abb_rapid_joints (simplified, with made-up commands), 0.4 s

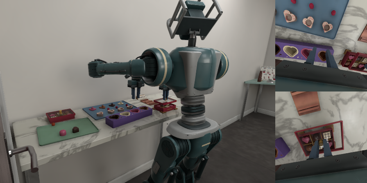R joints 64 42 -76 122 -109 97 68, 358 -135 958, 0 0 -100, 15 -99 0, 15. L joints 82 40 -89 120 83 -90 88, 371 121 996, 0 0 -100, 15 -99 0, 31. Torso joints 465. Base. Camera -606 690 1331, 83 -50 -25, -51 -86 3
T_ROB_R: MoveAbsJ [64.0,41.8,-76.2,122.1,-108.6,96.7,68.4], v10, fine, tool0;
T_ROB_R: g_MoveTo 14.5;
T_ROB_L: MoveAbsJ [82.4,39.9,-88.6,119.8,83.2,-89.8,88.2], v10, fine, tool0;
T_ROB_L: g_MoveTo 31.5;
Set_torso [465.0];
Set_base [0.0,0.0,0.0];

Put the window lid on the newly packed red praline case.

T_ROB_R: MoveAbsJ [62.7,39.7,-77.2,125.4,-110.0,97.4,73.6], v80, fine, tool0;
T_ROB_R: g_MoveTo 9.6;
Set_base [-0.1,0.1,0.0];
